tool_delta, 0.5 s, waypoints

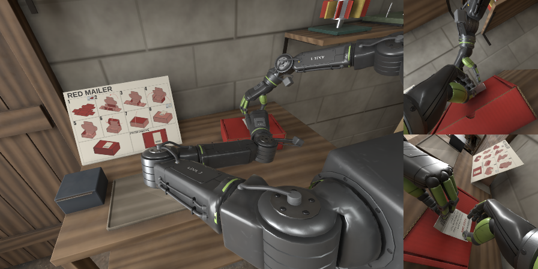R 185 428 731, -1 100 0, -100 -1 3, 34, tips 15 22 124, 21 71 125, 4 72 125, -13 72 122, -27 74 109. L 193 429 655, 13 67 74, -2 74 -67, 0, tips 15 -40 125, 21 -52 125, 4 -51 125, -13 -47 122, -28 -49 110. Base. Camera 1379, -4 57 82, 100 8 0

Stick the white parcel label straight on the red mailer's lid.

R500500517500501500501t500500500i500501500m500500500r500501500l500500500 L500500500t500492497i499505498m500503498r500500500l500500500 B500500500
